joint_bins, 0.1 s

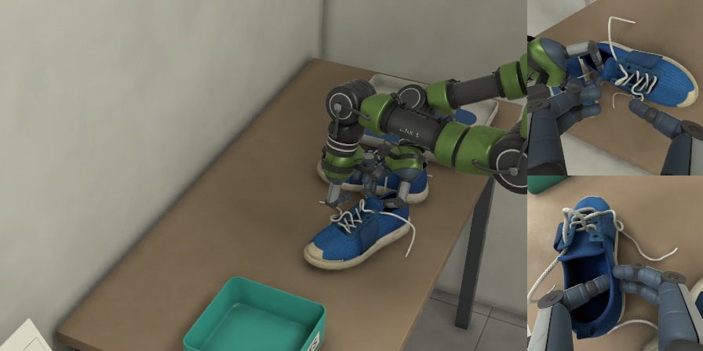R joints -11 9 57 56 -81 12, 486 17 55, 37 55 -75, 83 -56 -1, 1, tips 0 -10 128, 12 6 129, -12 10 131. L joints -12 8 84 -12 -89 -92, 503 90 142, -8 -46 -88, 24 85 -47, 33, tips 0 26 129, 12 -25 131, -12 -25 131. Torso joints 822. Base. Camera 23 1438 1213, 37 -72 -59, -89 -45 -1

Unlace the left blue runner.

128 128 128 128 128 128 1 128 128 128 128 128 128 128 128 128 127 130 125 128 130 117 69 128 128 128 128 128 128 128 128 128 128 128 128 128
